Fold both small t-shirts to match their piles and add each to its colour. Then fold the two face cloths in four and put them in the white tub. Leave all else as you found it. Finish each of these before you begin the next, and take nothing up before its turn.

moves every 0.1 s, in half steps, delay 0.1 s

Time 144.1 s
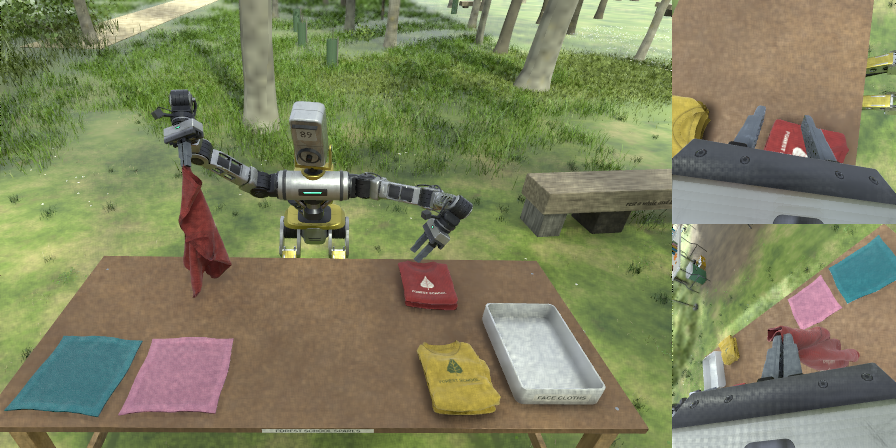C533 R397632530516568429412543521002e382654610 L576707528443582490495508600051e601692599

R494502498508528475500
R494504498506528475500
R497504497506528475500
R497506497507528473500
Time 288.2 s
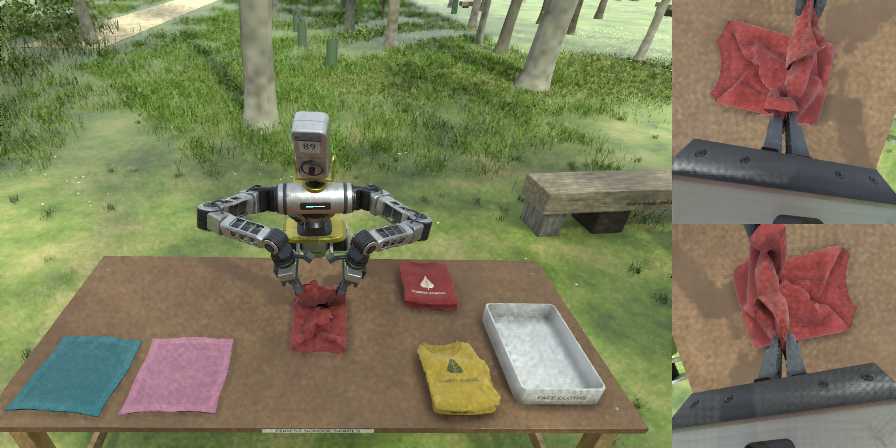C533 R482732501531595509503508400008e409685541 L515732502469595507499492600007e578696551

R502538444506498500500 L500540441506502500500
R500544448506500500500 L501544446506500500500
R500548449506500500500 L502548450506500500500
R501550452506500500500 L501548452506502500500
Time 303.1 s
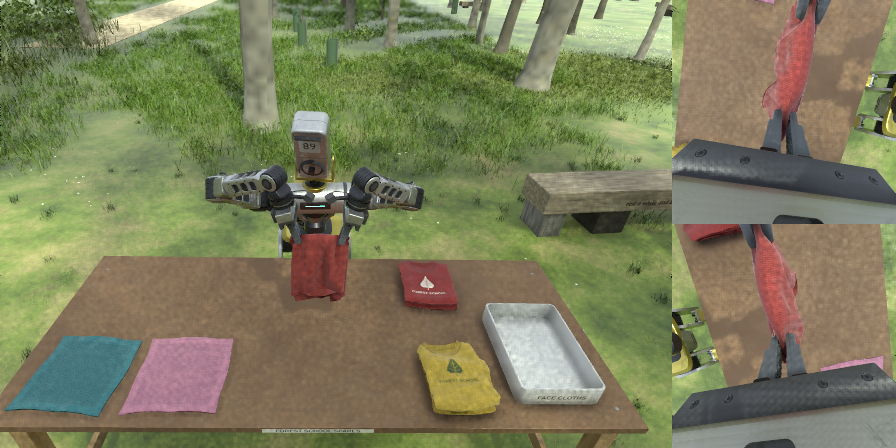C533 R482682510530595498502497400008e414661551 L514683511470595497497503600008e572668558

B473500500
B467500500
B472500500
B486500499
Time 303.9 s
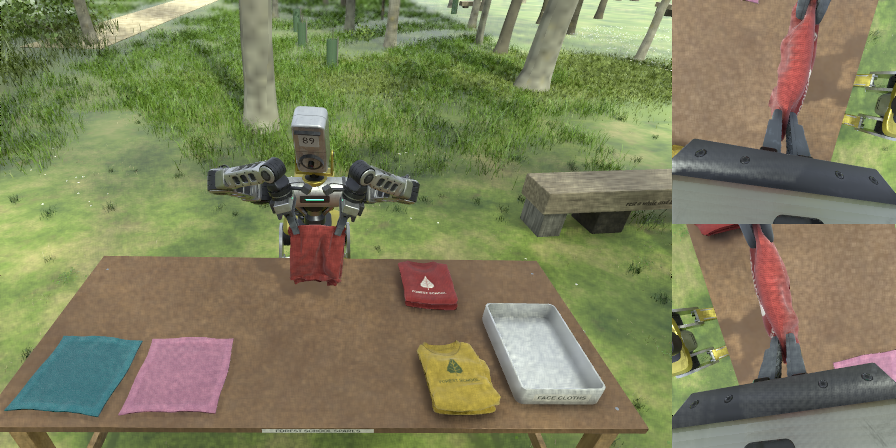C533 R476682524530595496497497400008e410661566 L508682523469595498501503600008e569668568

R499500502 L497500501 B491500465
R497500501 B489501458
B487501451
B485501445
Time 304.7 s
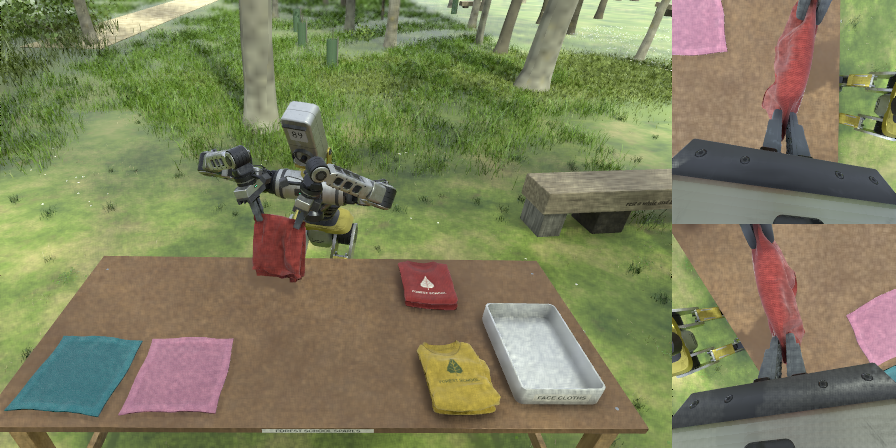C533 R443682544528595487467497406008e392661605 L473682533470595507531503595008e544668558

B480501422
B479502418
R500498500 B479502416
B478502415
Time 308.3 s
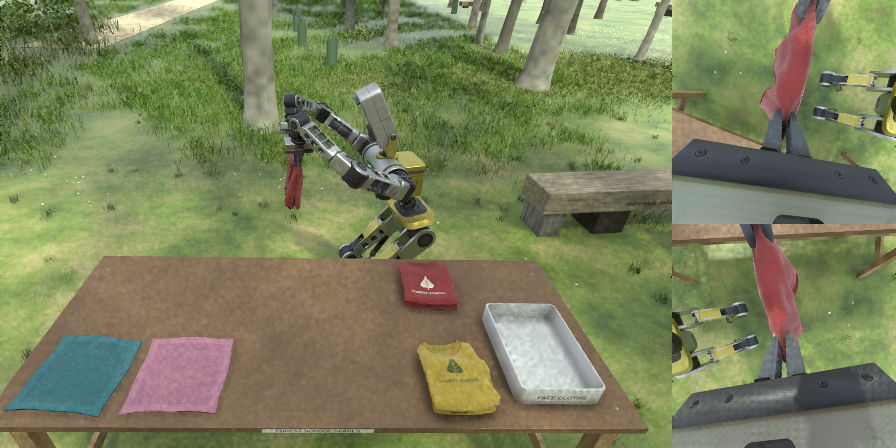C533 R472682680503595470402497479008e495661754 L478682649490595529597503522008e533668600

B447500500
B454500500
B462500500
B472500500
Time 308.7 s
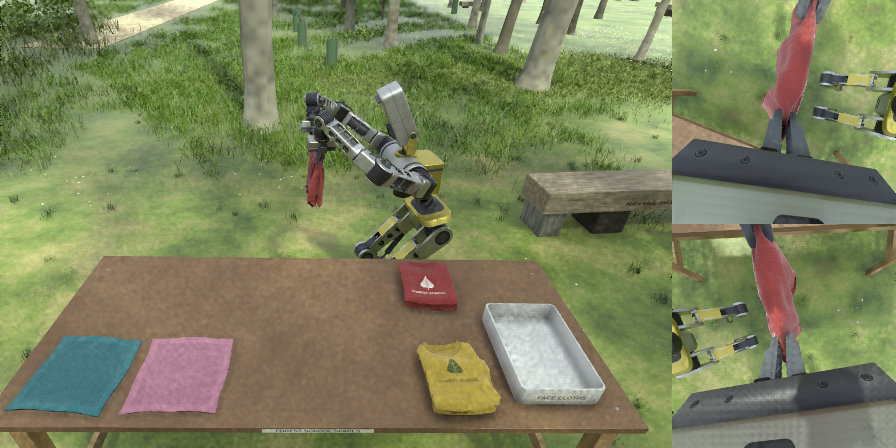C533 R490682685503595470402497479008e514661760 L497682654490595529597503522008e553668606

B482500500
hold
B499500503
B502500510
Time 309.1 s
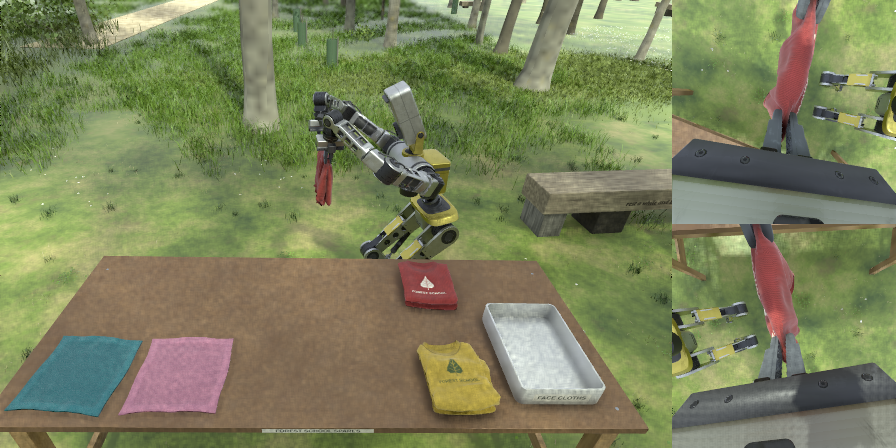C533 R492682685503595470402497478008e518661761 L499682654490595529597503523008e557668607

B502500519
B502500528
R501500498 B502500535
B503500543
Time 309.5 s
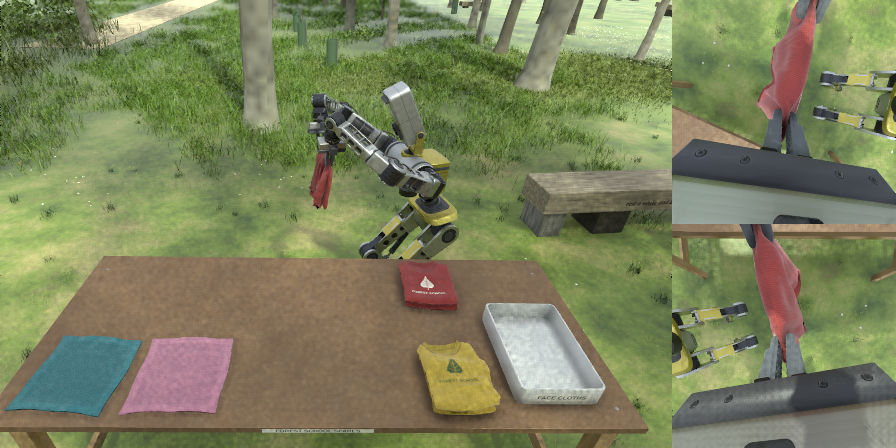C533 R493682676506595470404497471008e513661754 L502682646488595528595503530008e564668603

R501500498500500500500 L501500498 B504501550
B505501556
R501500498 B505500562
B505500568
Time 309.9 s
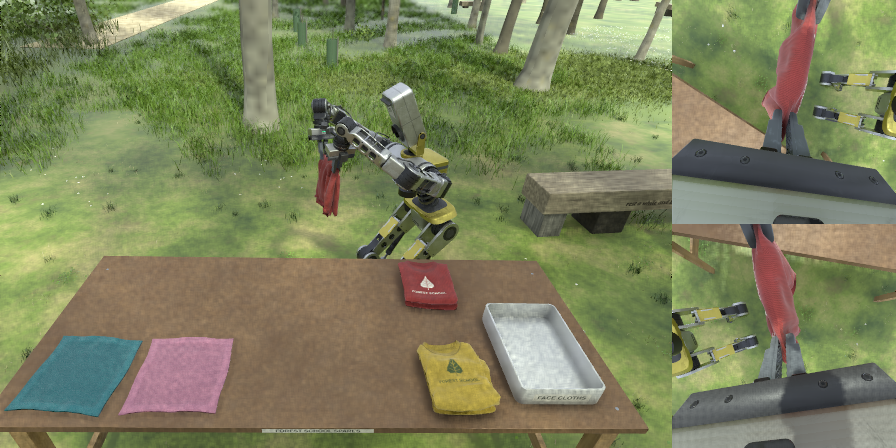C533 R498682654511595472411497454008e505661737 L513682626483595526588503547008e579668597

L502498501 B506500573
L503500499500498500500 B506501577
R501500498 B507501580
B507501582
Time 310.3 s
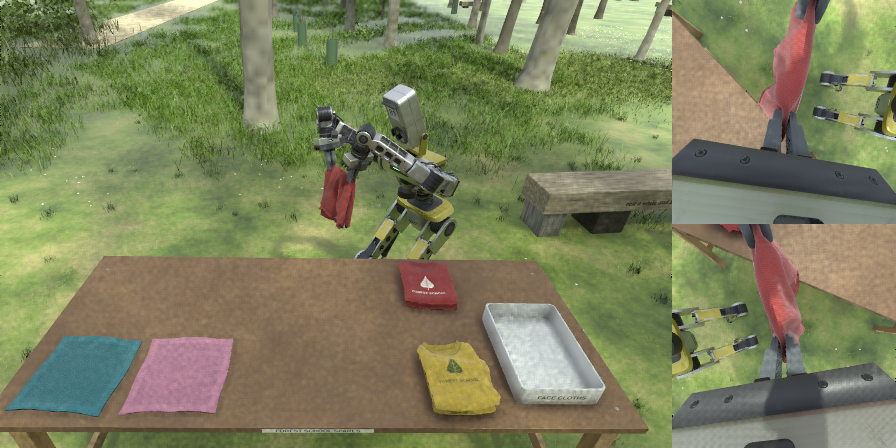C533 R508682632517595475422497437008e497661712 L528682608478595521577503564008e601668592

R500500500500498500500 B507500584
B507500584
R502498501 B507500584
B507501584
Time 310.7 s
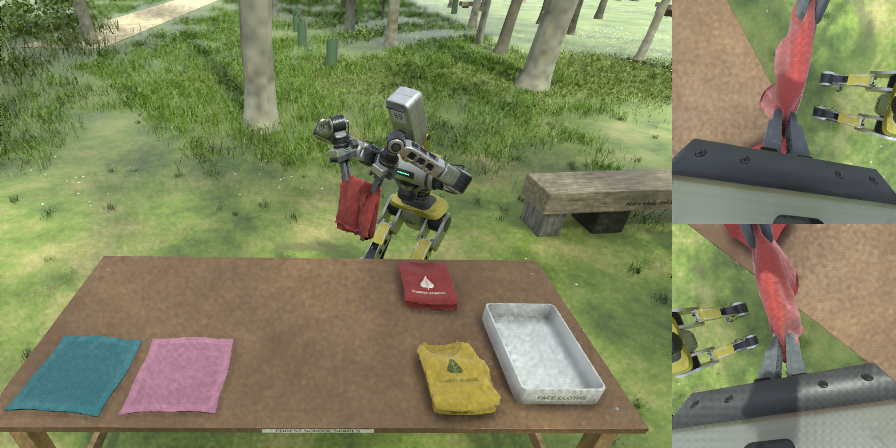C533 R526682609523595480441497419007e496661683 L551682590474595515558503581008e626668593

B507501582
B506501579
B506500576
B506500572
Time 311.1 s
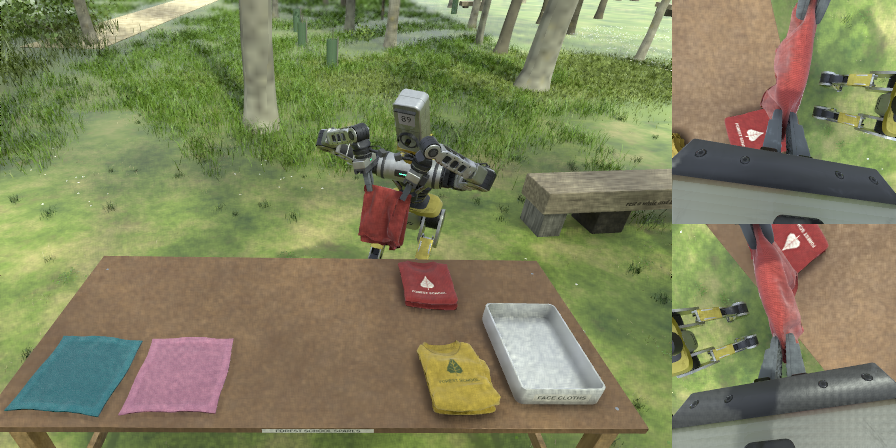C533 R551682590527595487464497407007e501661656 L580682579470595508535503594008e649668599

B506500567
B505500562
R497500501 B504500556
B504501549
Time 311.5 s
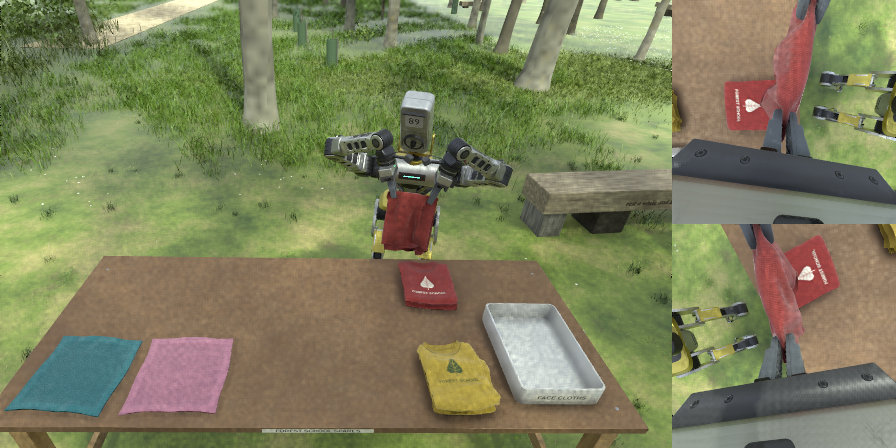C533 R568682582529595491479497402007e510661636 L599682575470595503520503598008e666668608

B504501541
L498500499 B503500534
B502500526
B501500518
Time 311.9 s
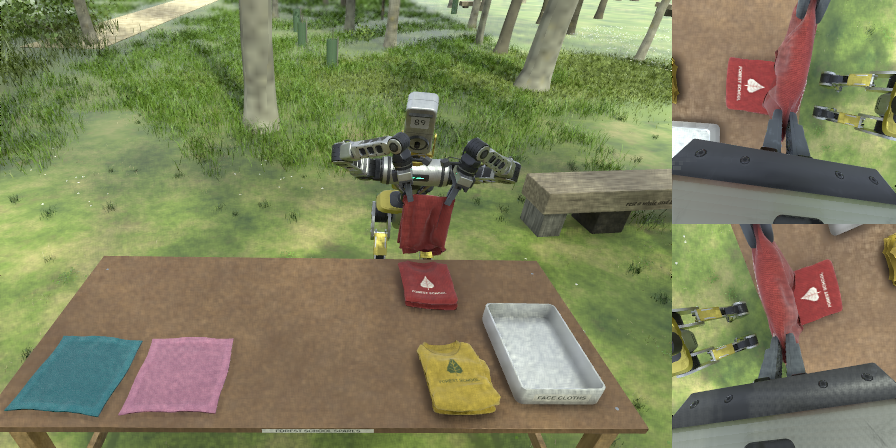C533 R579682578530595494490497401007e516661626 L611682575469595500509503600008e674668614

R497500501 L498500499 B501500509
R497500501 B504500503
B515500500
L501500498 B531500499
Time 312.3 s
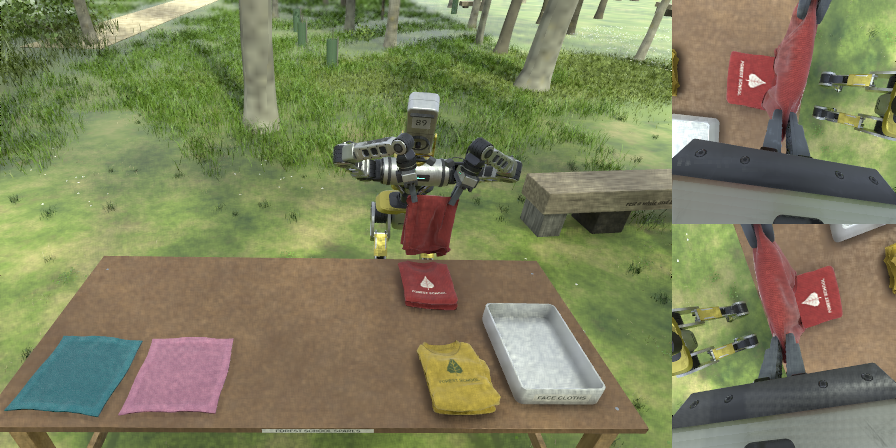C533 R581682576530595494492497400007e517661622 L612682573469595499507503600008e675668613

B546500499
B554500500
B556500500
B552500500
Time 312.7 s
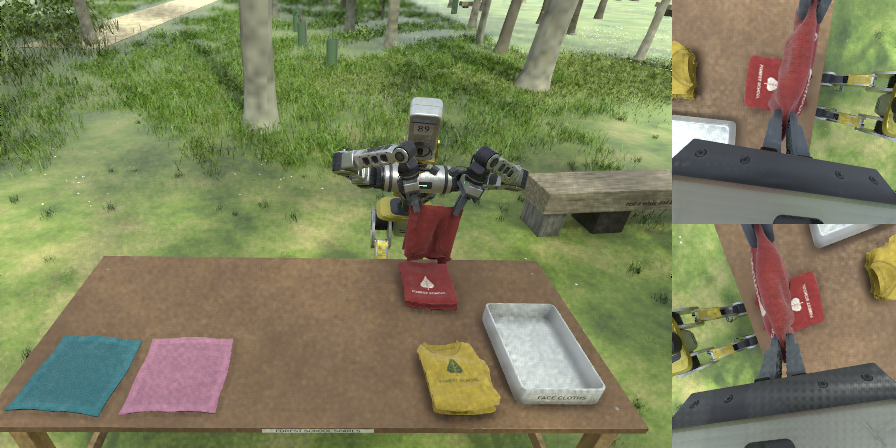C533 R580682554530595494491497400007e516661601 L612682551470595499507503600008e674668592

B542500500
B528500500
B512500500
hold
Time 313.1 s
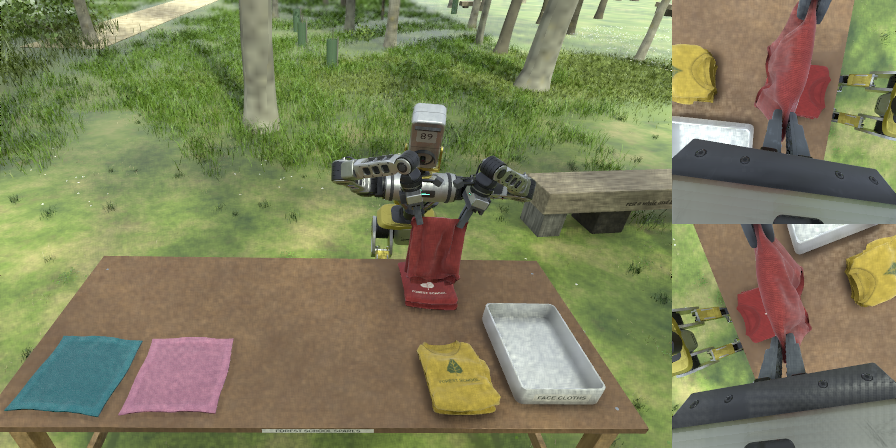C533 R580683540530595495491497400007e516661588 L611683537470595500508503600008e674668578

hold
hold
hold
hold
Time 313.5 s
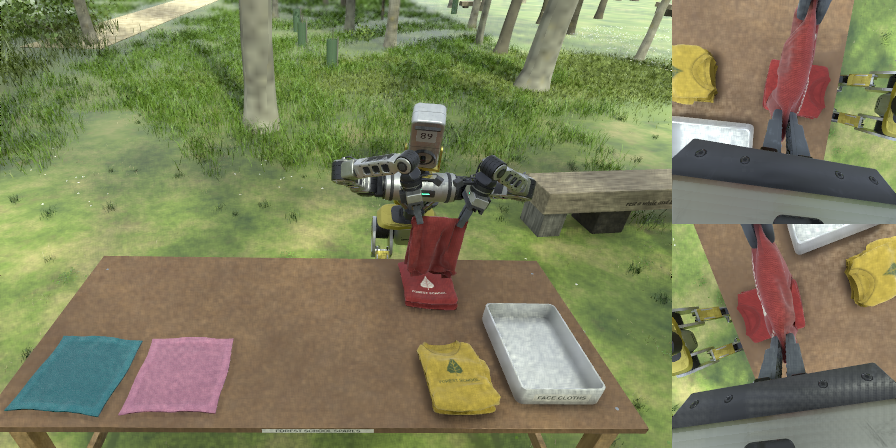C533 R580682541530595494491497400007e516661589 L611682538470595500508503600008e674668579

hold
hold
hold
hold
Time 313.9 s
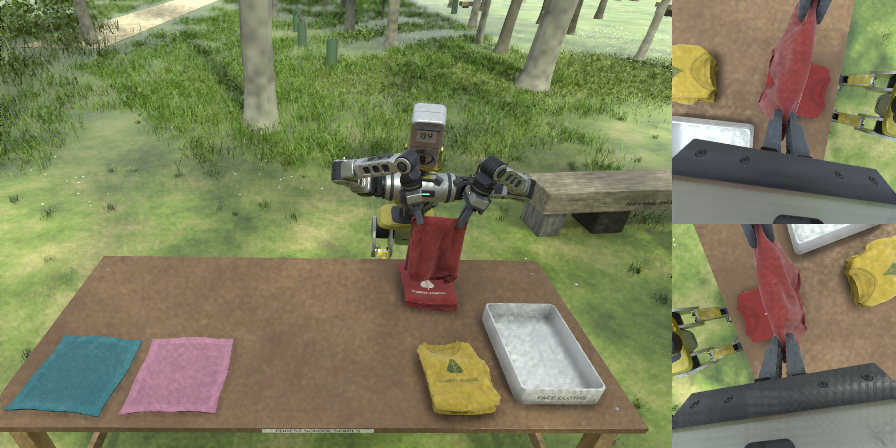C533 R580682541530595494491497400007e516661589 L611682538470595500508503600008e674668579

hold
hold
hold
hold
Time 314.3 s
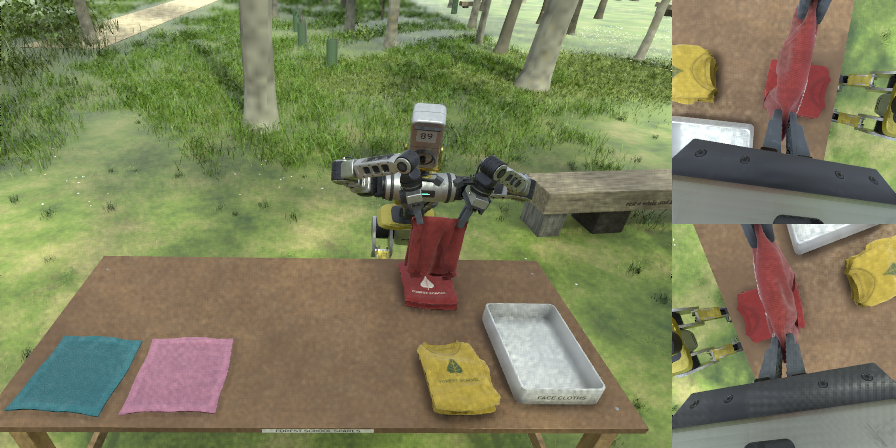C533 R580682541530595494491497400007e516661588 L611682538470595500508503600008e674668579

hold
hold
hold
hold
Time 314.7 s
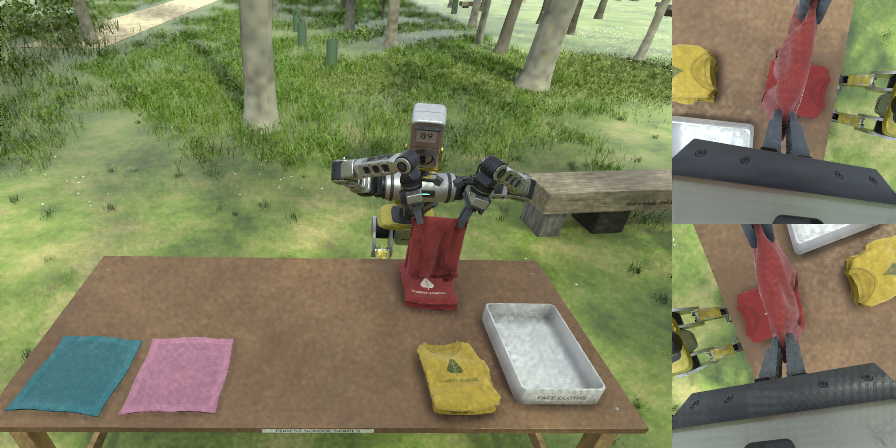C533 R580682541530595494491497400007e516661588 L611682538470595500508503600008e674668579

hold
hold
hold
hold
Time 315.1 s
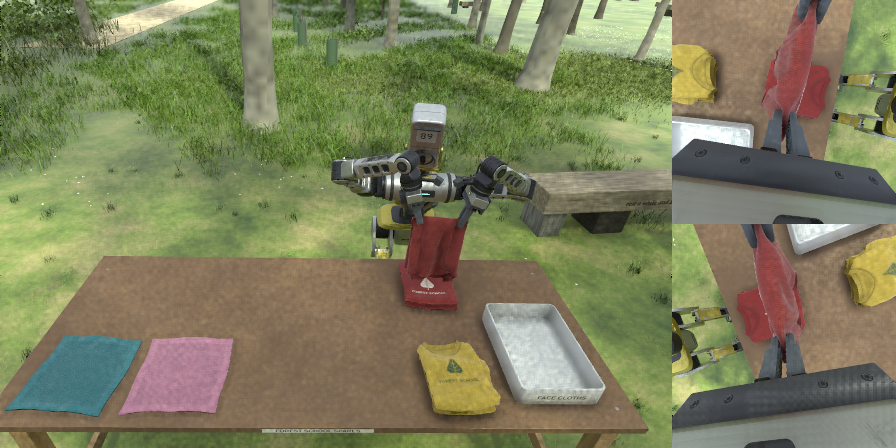C533 R580682541530595494491497400007e516661588 L611682538470595500508503600008e674668579

hold
hold
hold
hold
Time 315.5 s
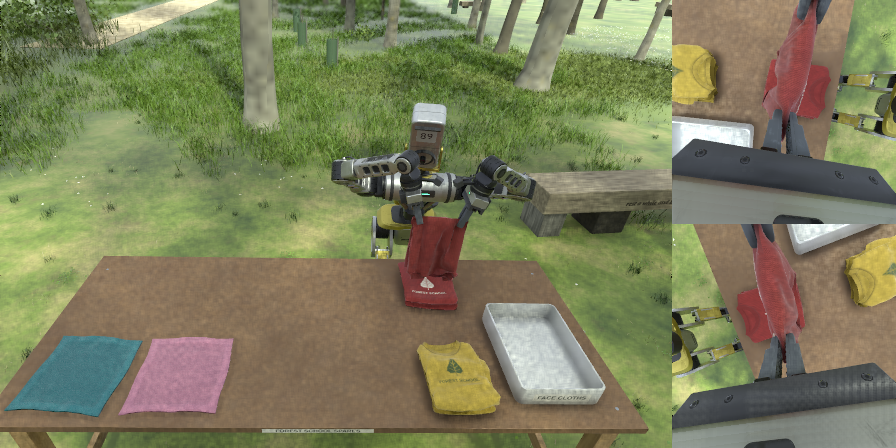C533 R580682541530595494491497400007e516661588 L611682538470595500508503600008e674668579

hold
hold
hold
hold
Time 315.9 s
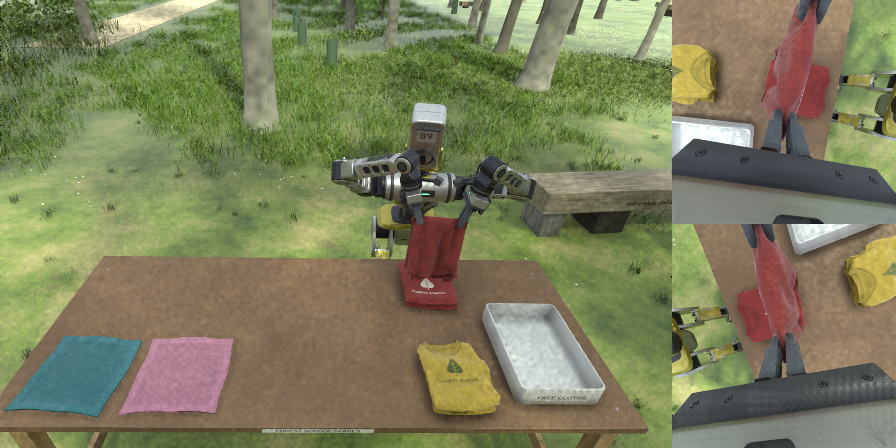C533 R580682541530595494491497400007e516661588 L611682538470595500508503600008e674668579

R501500515504498501500 L501500515504498499500
R503502530508496501500 L503502535507496498500
R501504547513494500500 L506504552511496497500e527490515
R502506558515494499500 L506504565515496499500e531488521
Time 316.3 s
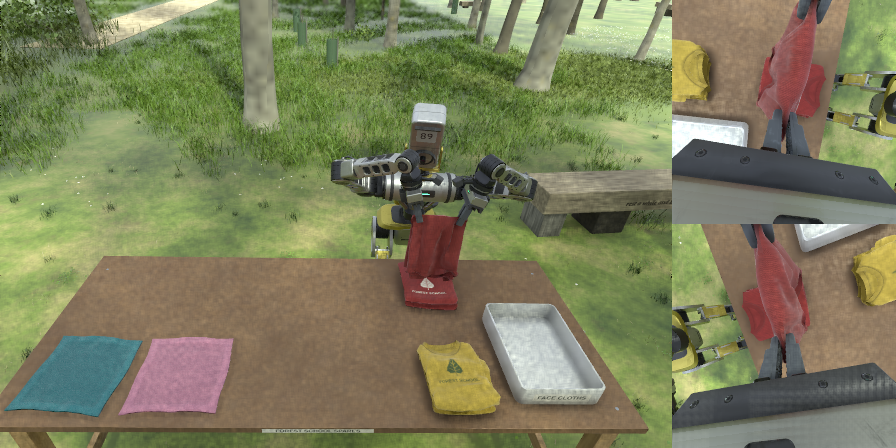C533 R580683548530595502494504400007e514661589 L612683546471596505506497600008e677667580

R502508564517494499500 L504506571517494499500e530496516
R503508566518494502500 L504508571519494500500e528504511
R503510566519496500500 L505510569519496500500
R503512566519498500500 L505512569519498500500
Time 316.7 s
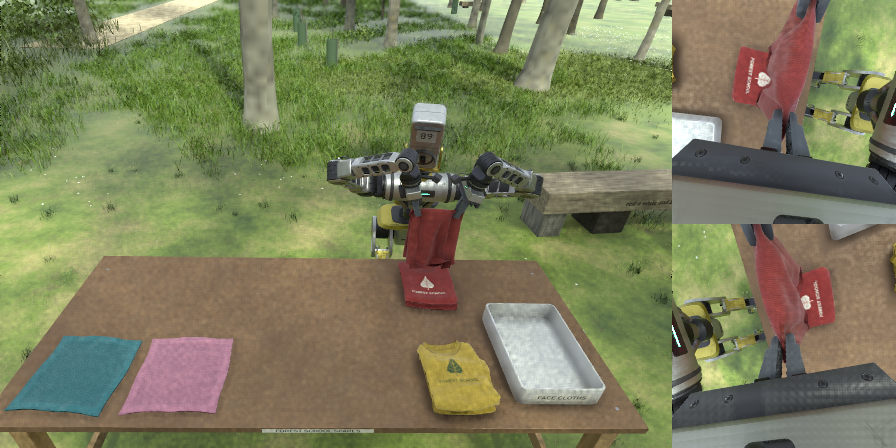C533 R581685562530594515497516401007e510662590 L613685561471594516502484599008e684668583

R503514566519498500500 L502514570519498500500
R503516566519496500500 L503516568520498498500
R502518566519498500500 L503518568520500498500
R502522566519498500500e479508508 L503522566521500501500
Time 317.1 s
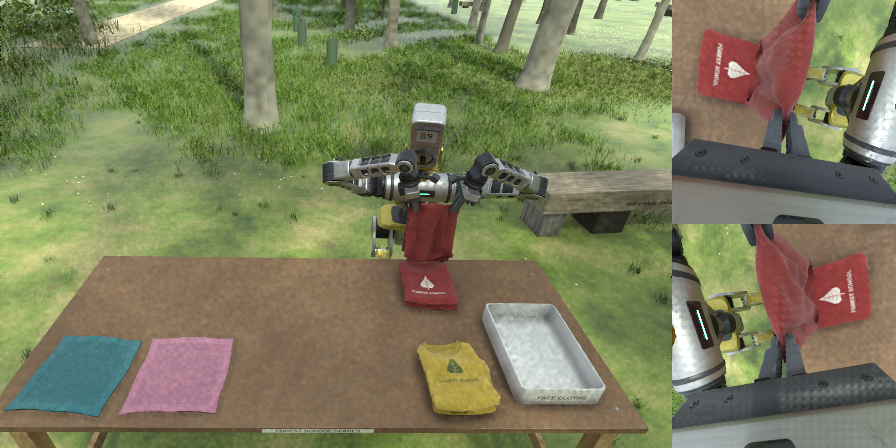C533 R582688575529592526498528404007e506664591 L614688574472592527501472596008e689670585

R502528564519498500500e479510506 L502528564521498501500
R502534558519500500500e480516504 L502532558519500500500
R501530542515500499500 L501530542515500501500
R499522527511500499500 L501522528510500501500
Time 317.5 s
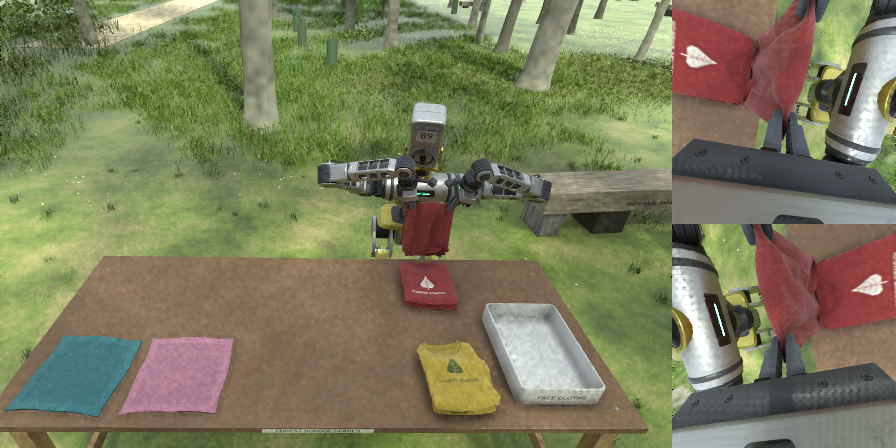C533 R582694587530588538499540408007e502667592 L614694586471588538501460592008e693674586

R499512515506500500500 L499512515506500500500
hold
L500500500
hold
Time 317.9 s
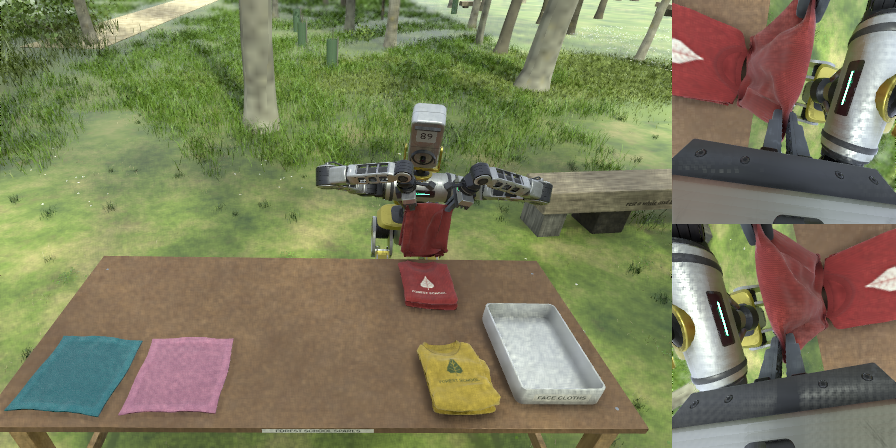C533 R582696588530587540499542409007e501668592 L614696588471587541501458591008e694675586

hold
hold
hold
hold
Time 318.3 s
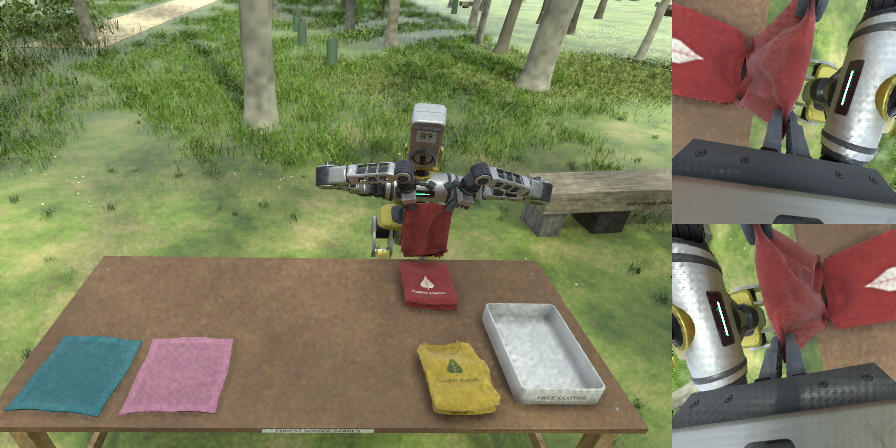C533 R582696588530587540499542409007e501668592 L614696588471587541501458591008e694675586

hold
hold
hold
hold
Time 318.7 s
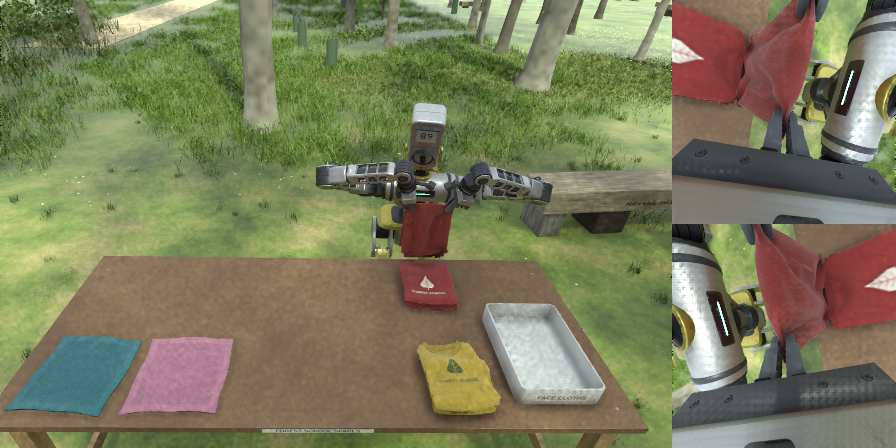C533 R582696588530587540499542409007e501668592 L614696588471587541501458591008e694675586

hold
hold
hold
hold
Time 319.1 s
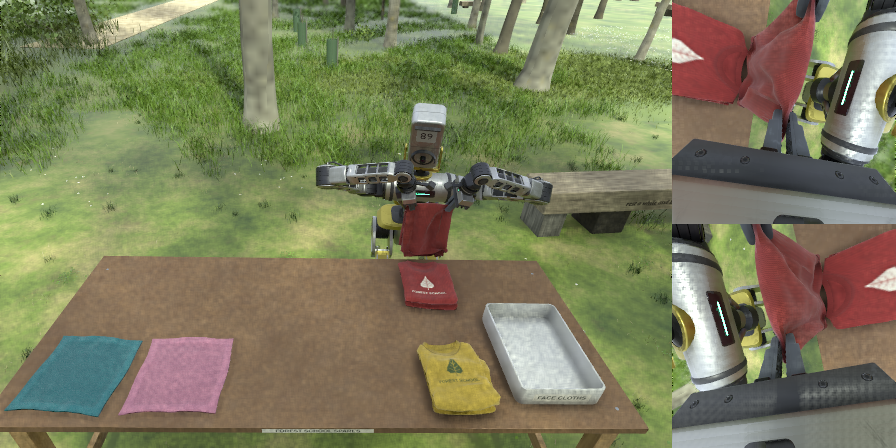C533 R582696588530587540499542409007e501668592 L614696588471587541501458591008e694675586

hold
hold
hold
hold
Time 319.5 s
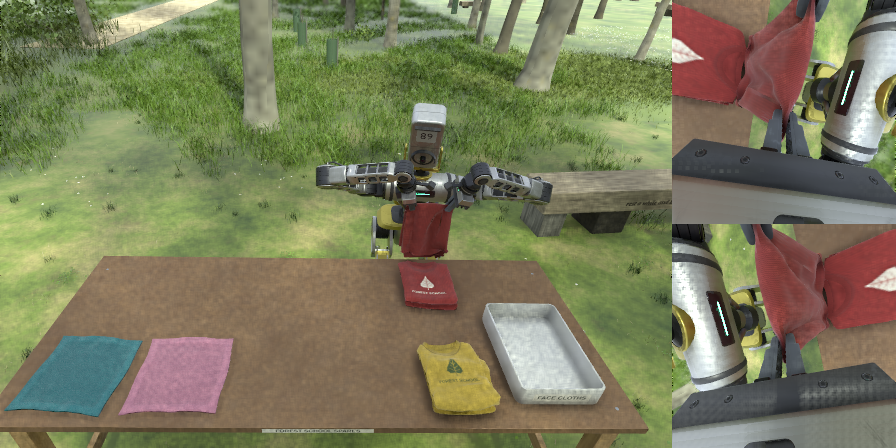C533 R582696588530587540499542409007e501668592 L614696588471587541501458591008e694675586

hold
hold
hold
R501508492 L501508492
R501518484 L499518483e501504498
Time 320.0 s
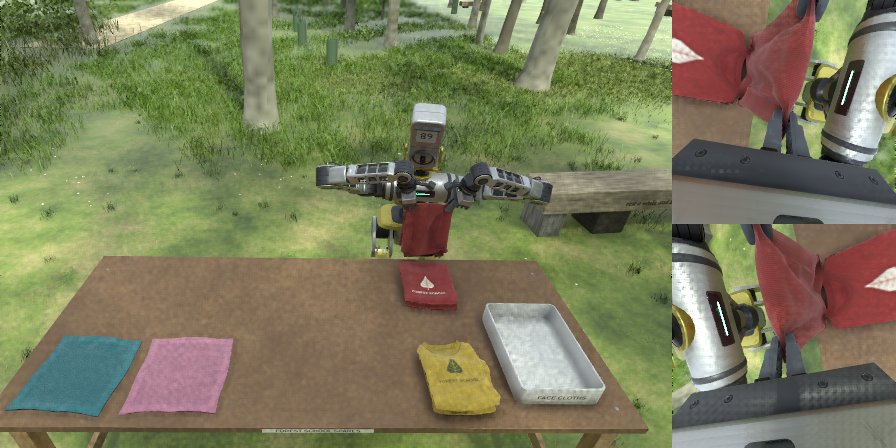C533 R582696588530587540499542409007e502668592 L614696588471587541501458591008e694676586

R501526473 L501526473
R500530466502500501500 L500530466
R500530462 L500530460502502501500
R499528458503500499500 L499528458
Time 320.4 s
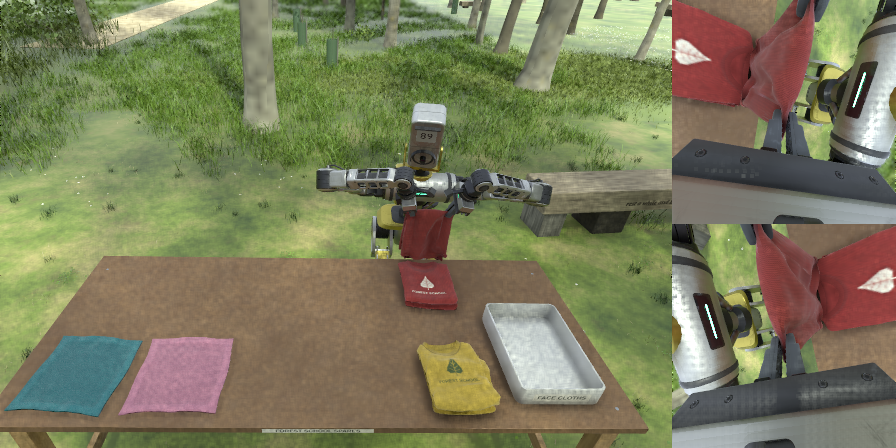C533 R582703581530586541499543410007e503672589 L614702581471586541501457590008e693678584

R499526460503500499500 L499528460503500499500
R500528460 L499530460
R502530461502500501500 L500530460502500501500
R500532462 L500530462502500501500
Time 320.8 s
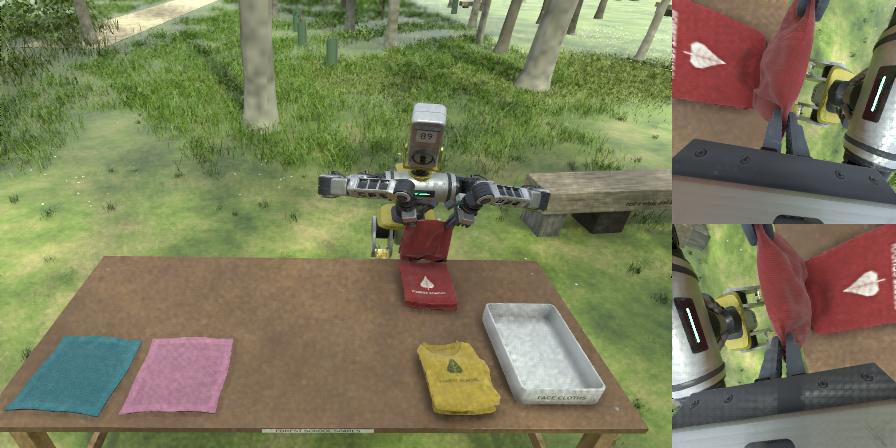C533 R582708574530586542499544410007e505676586 L614708573472586542501456590008e691682581

R499534464e513512487 L499532464
R499534464502500501500e512512489 L499534464
R500532462 L500534462502500501500
R500534462503500499500 L500534462
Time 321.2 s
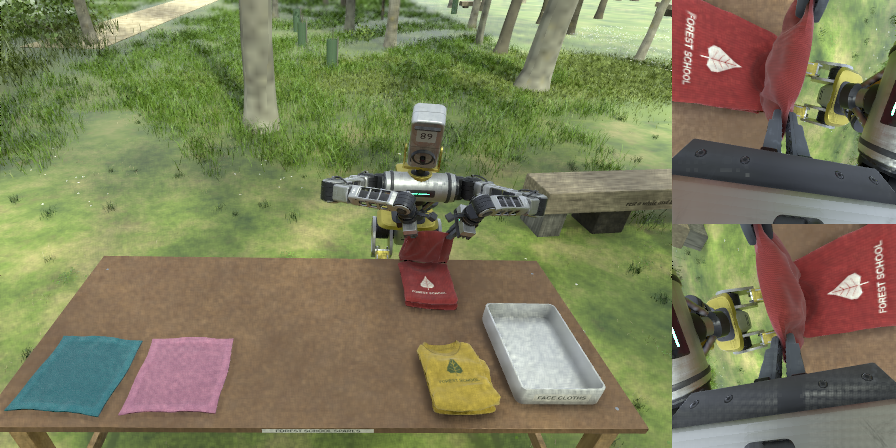C533 R582715566530585543499545411007e508679583 L614715565472586543502455589008e688686578

R499534464 L499534464
R501534465 L501534465503498499500e488508492
R501534465502500501500 L501534465
R499534464 L499534464
